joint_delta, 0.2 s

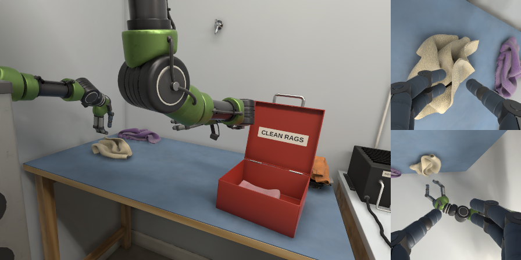R joints 18 0 82 78 -77 163, 460 -110 210, -20 93 -31, -98 -21 0, 40, tips 0 -29 146, 12 28 147, -12 28 147. L joints 1 -13 96 -32 -23 -150, 518 275 114, 38 17 -91, 90 15 40, 28, tips 0 23 145, 12 -22 146, -12 -22 147. Torso joints 798. Base. Camera -257 -481 397, 89 38 -25, 41 -91 7

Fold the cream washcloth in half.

Rt500500500i500500500m500500500 L502508487507499492505t500503501i500497501m500497500 B500500500
